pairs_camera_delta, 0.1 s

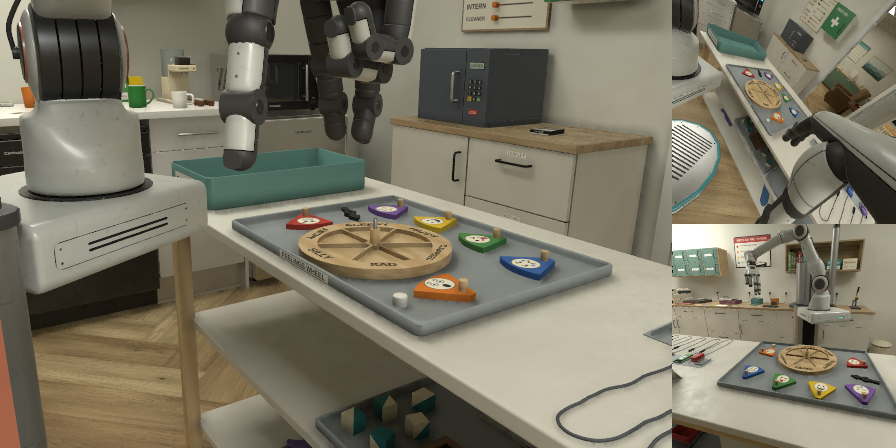R -26 -73 467, -1 96 28, 46 -24 85, 136, tips 21 -14 176, 33 145 178, 9 148 178, -14 57 95, -30 55 86. Base. Camera 366, 1 -96 -28

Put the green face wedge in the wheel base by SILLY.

position x=+11 y=-5 z=+21 rotation rx=+0.1 ry=-1.4 rz=-0.4 grip=-19 thumb thumb_x=+0 thumb_y=+12 thumb_z=+1 index index_x=+0 index_y=-13 index_z=+0 middle middle_x=+0 middle_y=-12 middle_z=+0 ring ring_x=+0 ring_y=+0 ring_z=-1 little little_x=+0 little_y=+0 little_z=-1
